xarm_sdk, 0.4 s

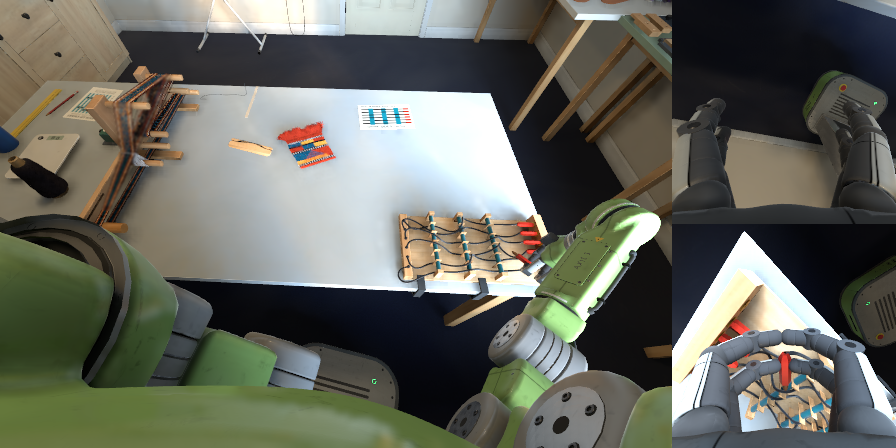R 477 -434 799, 5 0 -100, -83 55 -4, 0, tips 18 -8 131, 18 5 131, -18 13 131, -18 -11 131. L 95 498 821, 0 0 -100, 37 -93 0, 126, tips 18 74 147, 18 -74 147, -18 -74 147, -18 74 147. Base. Camera 98 15 1481, 50 12 -86, 23 -97 0
right.set_servo_cartesian([477.5, -434.2, 799.2, -177.9, 1.6, -123.5])
right.set_gripper_position(0)
right.move_thumb(18.2, -8.0, 130.7)
right.move_index(18.4, 4.7, 130.6)
right.move_middle(-18.4, 12.6, 131.0)
right.move_ring(-18.4, -11.5, 131.0)
left.set_servo_cartesian([94.6, 497.6, 821.3, 179.9, 0.1, 21.8])
left.set_gripper_position(850)
left.move_thumb(18.4, 74.0, 146.6)
left.move_index(18.4, -74.1, 146.5)
left.move_middle(-18.4, -74.1, 146.5)
left.move_ring(-18.4, 74.1, 146.5)
base.move(0.0, 0.0, 0.0)

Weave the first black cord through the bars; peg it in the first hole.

right.set_servo_cartesian([475.2, -428.5, 799.1, -179.6, 5.0, -161.8])
right.move_thumb(18.2, -6.5, 129.8)
right.move_index(18.4, 1.6, 128.8)
right.move_middle(-18.4, 8.0, 128.5)
right.move_ring(-18.4, -7.0, 128.5)
left.set_servo_cartesian([94.4, 497.7, 821.2, 179.9, 0.1, 21.8])
